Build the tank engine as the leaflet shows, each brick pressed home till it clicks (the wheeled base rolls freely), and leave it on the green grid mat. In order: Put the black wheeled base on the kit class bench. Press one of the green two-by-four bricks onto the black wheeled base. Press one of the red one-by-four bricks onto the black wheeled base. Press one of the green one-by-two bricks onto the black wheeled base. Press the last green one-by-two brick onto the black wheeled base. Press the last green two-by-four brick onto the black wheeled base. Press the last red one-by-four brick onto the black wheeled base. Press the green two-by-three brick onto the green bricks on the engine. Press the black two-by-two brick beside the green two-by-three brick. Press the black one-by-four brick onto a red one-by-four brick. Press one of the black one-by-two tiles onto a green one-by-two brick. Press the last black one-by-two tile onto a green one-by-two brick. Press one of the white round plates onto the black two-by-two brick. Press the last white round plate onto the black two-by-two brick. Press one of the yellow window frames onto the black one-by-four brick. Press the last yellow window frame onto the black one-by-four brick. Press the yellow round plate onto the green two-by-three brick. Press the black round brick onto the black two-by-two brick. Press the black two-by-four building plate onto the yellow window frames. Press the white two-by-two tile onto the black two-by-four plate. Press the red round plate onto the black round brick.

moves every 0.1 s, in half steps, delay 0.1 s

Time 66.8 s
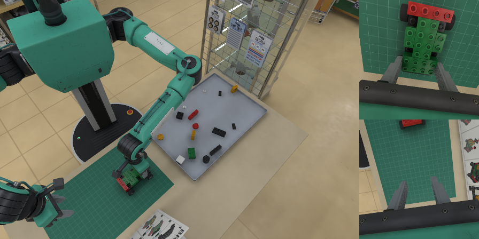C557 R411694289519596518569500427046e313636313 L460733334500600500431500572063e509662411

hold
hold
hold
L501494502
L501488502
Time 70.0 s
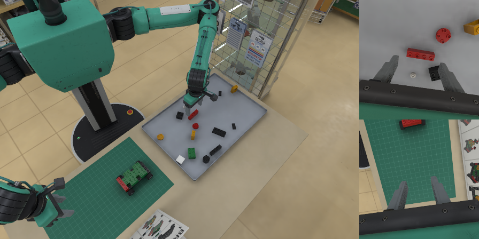C557 R412694290519596518569500427046e313635313 L518730412500600500432500427079e533658502

hold
hold
L496506501
L494518502
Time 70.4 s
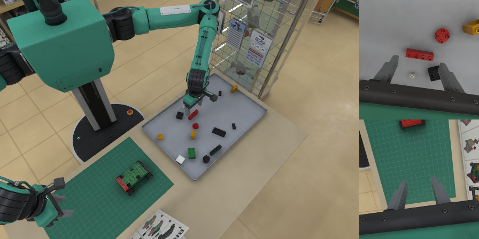C557 R412694290519596518569500427046e313635313 L518730411500600500432500427079e533658501

L494534502
L496544501
L498536501
L498520501500500500460
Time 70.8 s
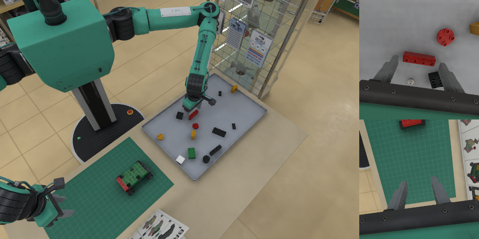C557 R412694290519596518569500427046e313635313 L518738412500600500432500427079e533660500

L499506503500500500460
L499500503500500500460
L498500501500500500490
L498498501500500500490
L498486501500500500490
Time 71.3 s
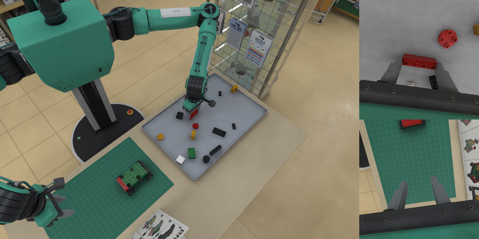C557 R412693290519596518569500427046e313635313 L518740412500600500432500427063e534661500

L495466498499502498500
L481440479499516498500
Re506504498 L465424454500532500500e509476451
L444434427501548502500e512476409
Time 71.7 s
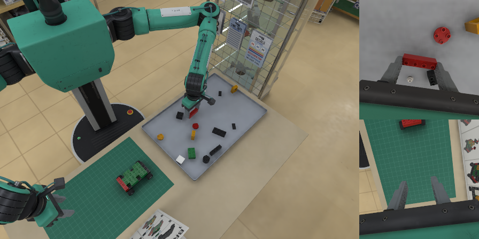C557 R412693290519596518569500427046e313635313 L516733410501600500429500430063e534659499

L430454407500560500500e510484382
Re504502499 L421470398500570500500e502486368
L419480396500574500500e494488363
L420486398500574500500e485496368
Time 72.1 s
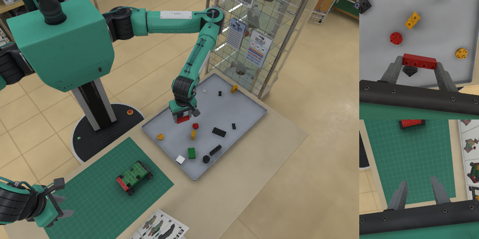C557 R412694289519596518569500427046e313635313 L502722390500600500405500468063e536655476

L421488398498576501500e475496370
Re506502500 L421494396498576501500e465498372
L421498396497572499500e455500374
L423504401497566499500e447510381
